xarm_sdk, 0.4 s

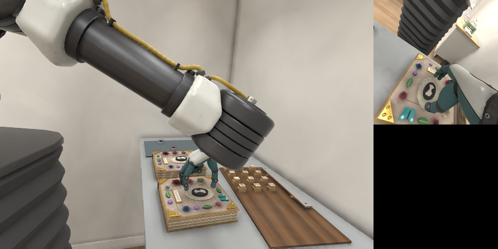R 301 -444 76, 0 0 -100, -22 97 0, 72, tips 15 3 124, 24 90 125, 7 90 125, -10 40 66, -22 39 60. Base. Camera -260 -420 398, 97 5 -23, 6 -100 5
arm.set_servo_cartesian([301.4, -444.0, 76.1, -179.9, 0.0, -167.1])
arm.set_gripper_position(640)
arm.move_thumb(15.1, 2.8, 124.3)
arm.move_index(24.1, 90.2, 125.0)
arm.move_middle(6.6, 89.9, 125.3)
arm.move_ring(-9.9, 40.0, 65.8)
arm.move_little(-21.5, 39.4, 59.6)
base.move(0.0, 0.0, 0.0)

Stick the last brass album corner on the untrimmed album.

arm.set_servo_cartesian([300.5, -442.6, 71.0, -179.8, 0.0, -167.1])
arm.set_gripper_position(637)
arm.move_thumb(15.2, 3.4, 124.2)
arm.move_index(24.2, 90.3, 124.9)
arm.move_middle(6.5, 89.5, 124.8)
arm.move_ring(-10.0, 40.0, 65.6)
arm.move_little(-21.3, 39.5, 59.7)
base.move(-0.1, 0.0, 0.0)
